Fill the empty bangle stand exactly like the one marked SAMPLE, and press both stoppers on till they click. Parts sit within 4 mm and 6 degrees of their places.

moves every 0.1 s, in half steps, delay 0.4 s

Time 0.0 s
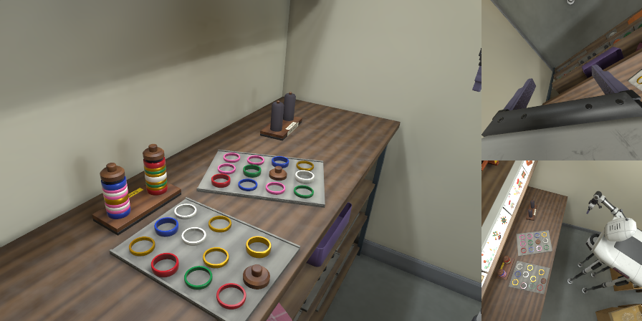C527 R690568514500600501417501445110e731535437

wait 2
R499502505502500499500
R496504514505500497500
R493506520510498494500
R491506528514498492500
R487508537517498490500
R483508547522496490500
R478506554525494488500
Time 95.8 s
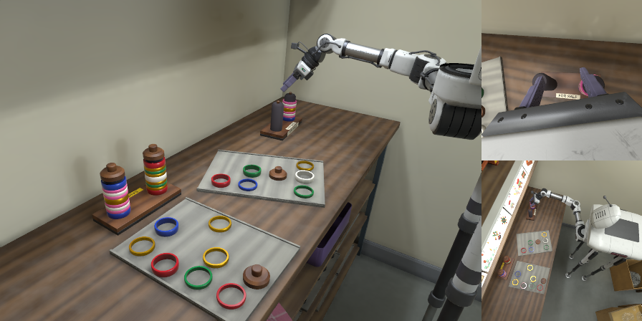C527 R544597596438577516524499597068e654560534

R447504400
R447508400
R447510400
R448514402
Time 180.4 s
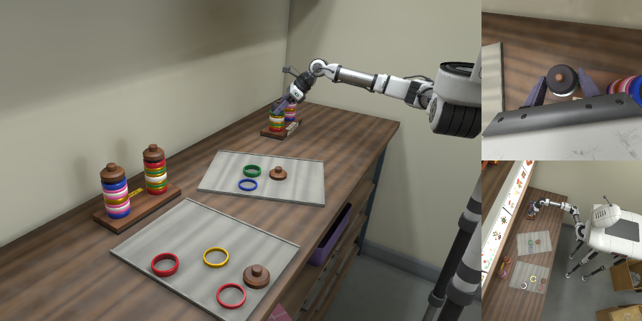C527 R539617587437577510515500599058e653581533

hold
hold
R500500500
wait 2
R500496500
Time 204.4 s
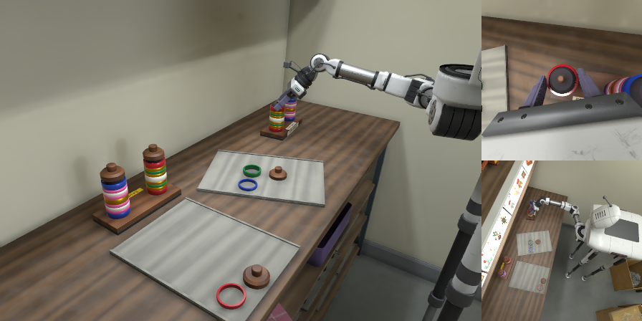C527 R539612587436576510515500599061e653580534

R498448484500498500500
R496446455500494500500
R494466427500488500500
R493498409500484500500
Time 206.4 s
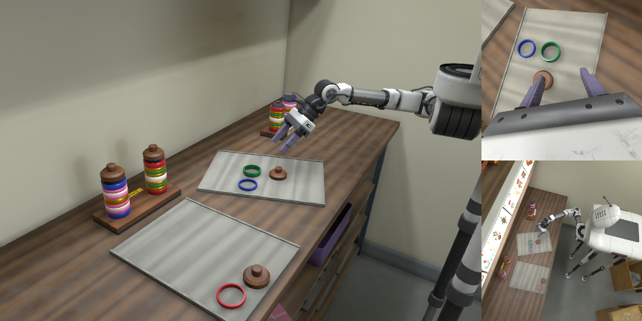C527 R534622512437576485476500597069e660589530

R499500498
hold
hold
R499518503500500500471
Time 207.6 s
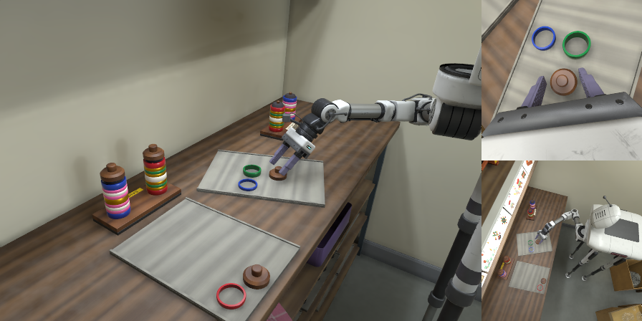C527 R532634498439577479468500595049e656595529

hold
R500500500500500500472
hold
hold
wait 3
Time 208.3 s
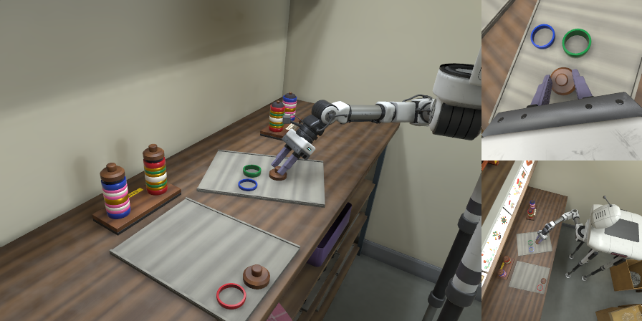C527 R532635498439577480468500595040e656595529

R498486501
R498460501
R500432506
R503412518500502500500
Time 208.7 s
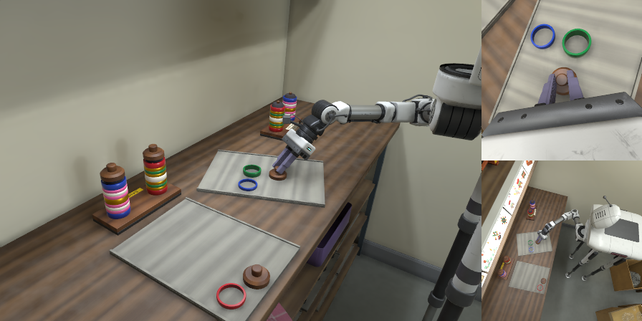C527 R532635498439577480468500595022e656595529

R507410542500508500500
R512424570498512501500
R516440592498514501500
R520452602500516500500e529484493
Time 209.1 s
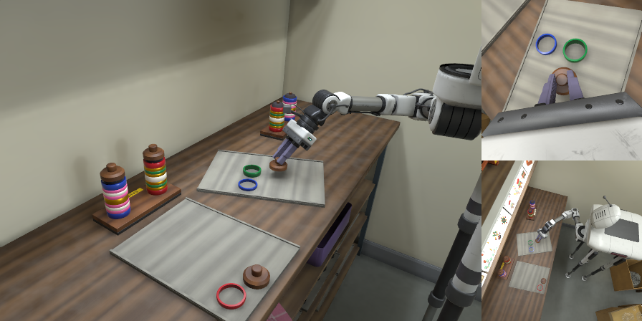C527 R532622500439577480469500595022e656588531

R521456605502518499500
R519458606501518502500
R519462606500518500500
R519466606500518500500
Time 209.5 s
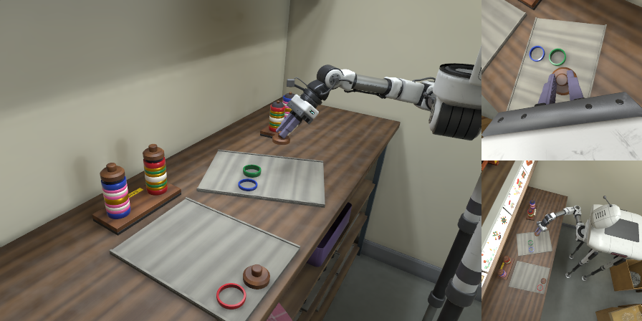C527 R536607518437577486479501598022e661581531

R521472610502518499500
R521480612502518499500
R521486612500518500500
R521492612500518500500
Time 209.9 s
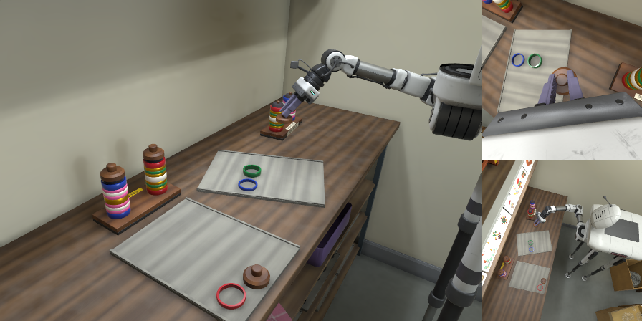C527 R540599540436577494491501600022e664577530

R522498614502520499500
R522502614502520499500
R521504612503518501500
R521506610503518501500
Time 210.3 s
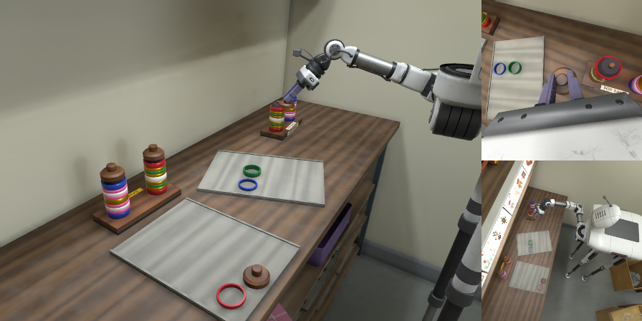C527 R545595565436577502504501600022e664575531

R519504594500516500500
R513502568500512500500
R507502540502508499500
R502502516
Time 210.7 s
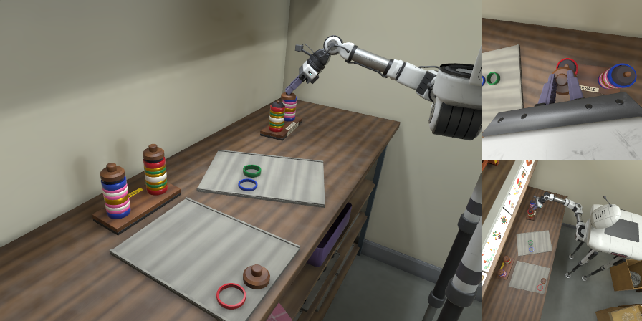C527 R549596586436576510516500599022e661574532

hold
R500500500
hold
R502500512
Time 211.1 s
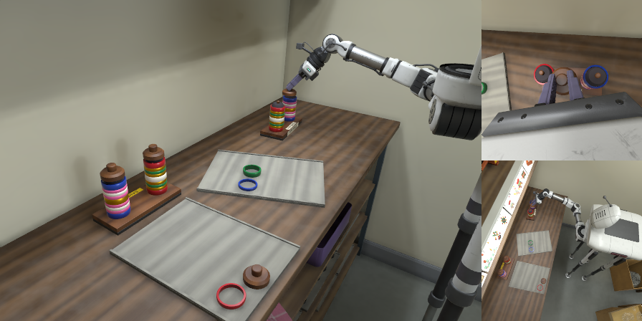C527 R551596599438577515524500597022e656573534

R507500529
R510500550
R514500565
R514502565
R512506555
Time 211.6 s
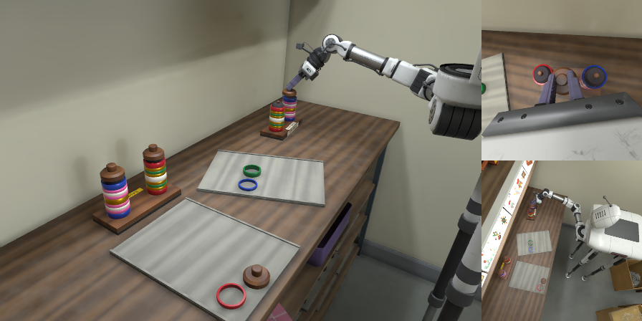C527 R552596600438577515524500597022e655572534

R508508538
R505514518
R502516506
R501516502
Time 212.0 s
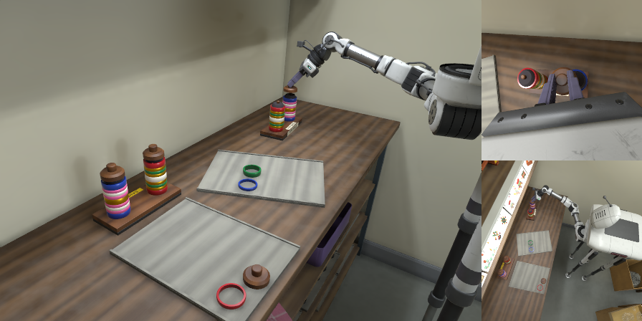C527 R554597613437577515524501597022e647571536

R500516500
R500518500
R500518500
R500516500
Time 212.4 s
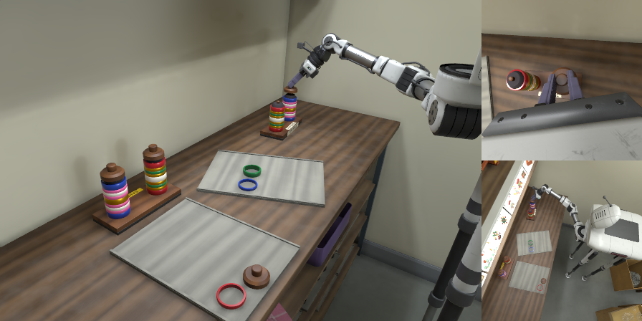C527 R555599617438577515524500597022e645572536

R500522500
R500528500
R500530500
R500530500
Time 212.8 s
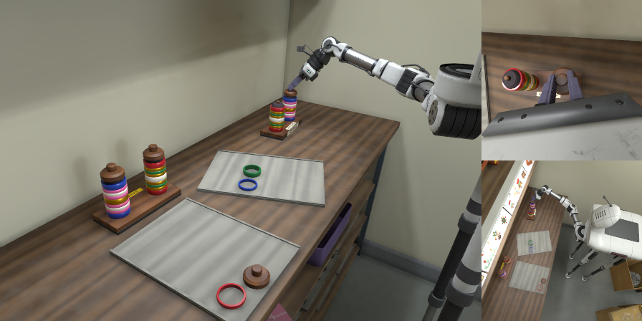C527 R555602617437576516524500597022e646574536

R498522501
R498510501
R498502501
R498496501
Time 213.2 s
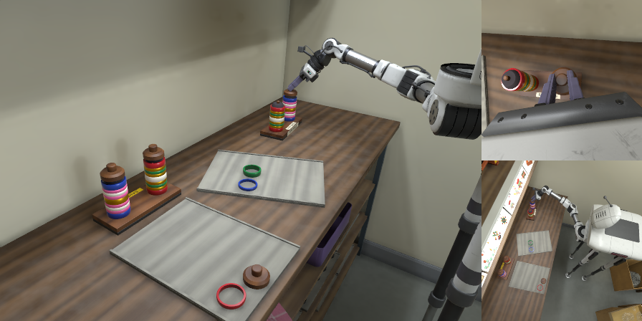C527 R556603617436575516524499597022e646575536

R498494501
hold
hold
hold
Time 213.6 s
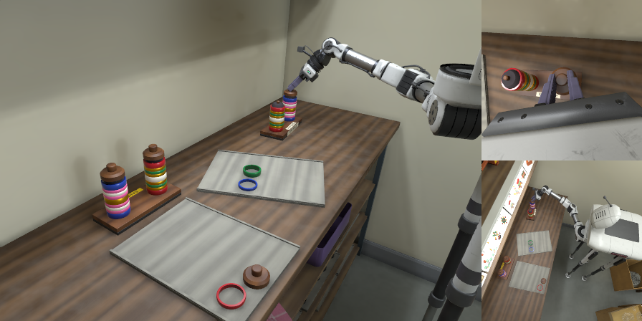C527 R556603617437576516524500597022e646574536

R500500500500500500500
hold
hold
hold
R500500500500500500518
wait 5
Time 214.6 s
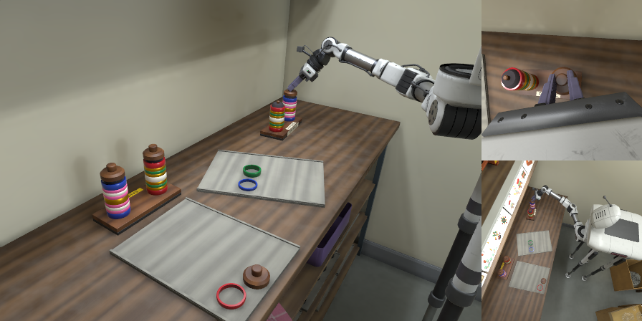C527 R556603617438577516524500597022e645573536

R499490498
R497466493
R494450472501496502500
R486460435501488502500
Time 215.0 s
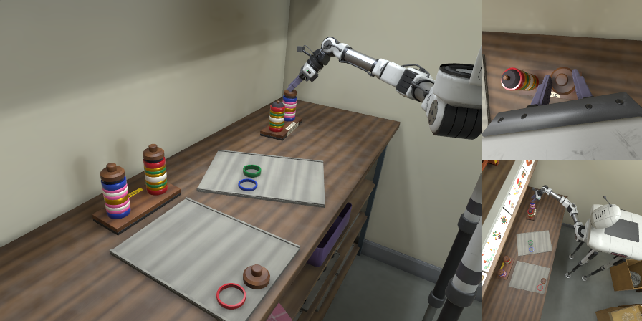C527 R556603617438577516524500597040e645573536

R481480405500484500500
R476502392498482501500
R477514389498482501500
R477518389498482501500
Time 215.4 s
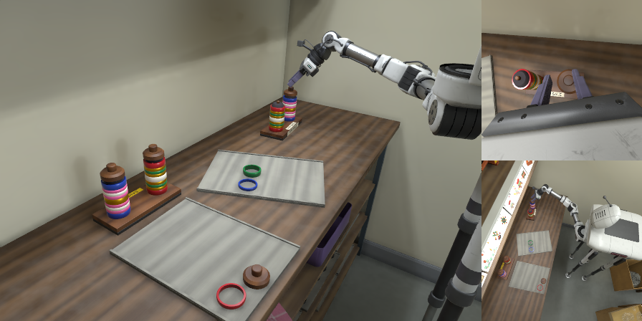C527 R555595613437576515522500598040e647571536

R477516389498480501500
R475516390500480500500
R477518389500480500500
R476518387497480499500
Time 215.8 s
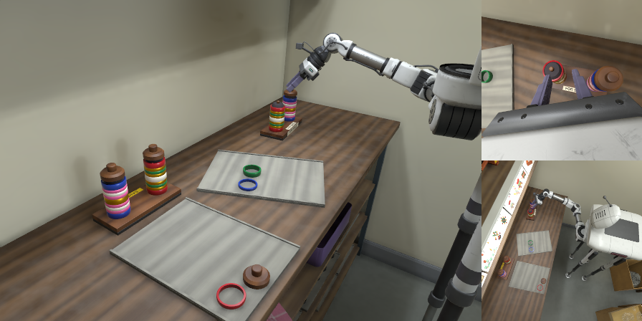C527 R550596590436576507509499600040e657573533

R477518389497482499500
R477516389498482501500
R477516389498482501500
R477516389500480500500
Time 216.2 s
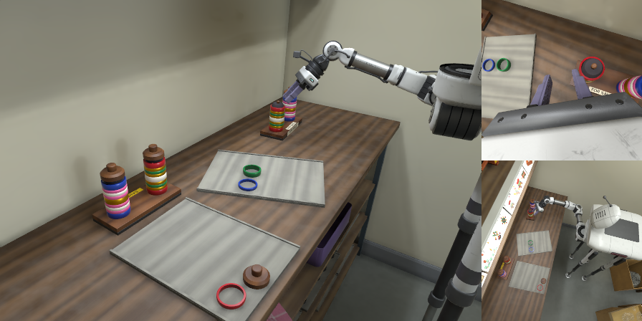C527 R544600563436577496494499600040e663578531

R477518389500480500500
R478516391498482501500
R478516391498482501500
R479516390500482500500
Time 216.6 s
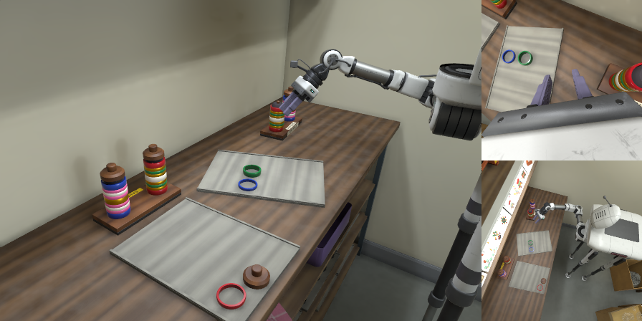C527 R540603542437577489482500598040e663580530

R479516390500482500500e465512509
R478516391500482500500
R478516391500482500500
R479516390500480500500
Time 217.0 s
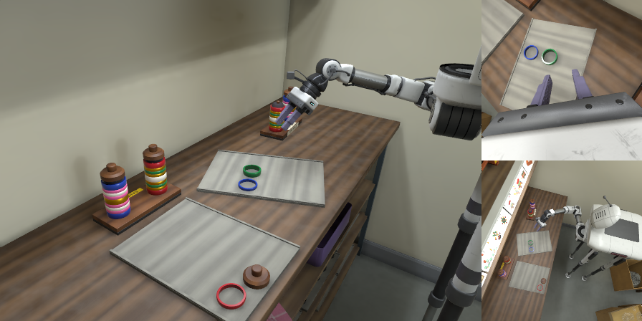C527 R535607518439576480469500595040e660582531

R479516390498480501500
R478516393498482501500
R480516392499482498500
R479516390500482500500
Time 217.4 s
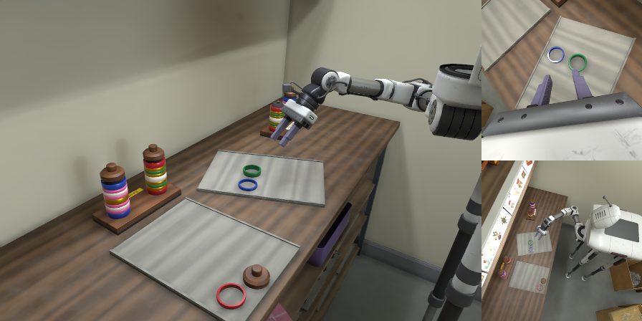C527 R530611492443577472455499589040e649583534

R479516390500482500500
R480516392500482500500
R480516392500482500500
R480518392498482501500
